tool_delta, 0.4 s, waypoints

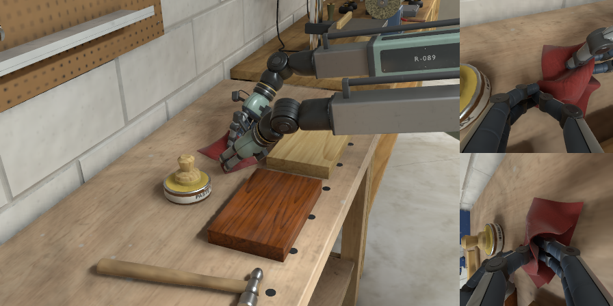R -22 586 1153, -56 71 -42, 34 66 67, 0, tips 0 -8 146, 12 3 147, -12 4 147. L -31 592 1061, -53 70 48, 71 6 70, 0, tips 0 1 144, 12 -4 146, -12 -4 145. Camera 615, -2 47 88, 100 5 0

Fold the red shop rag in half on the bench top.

R500500500500500500500t500513494i500489494m500491496 L489498492500500500500t500488493i500510496m500510496
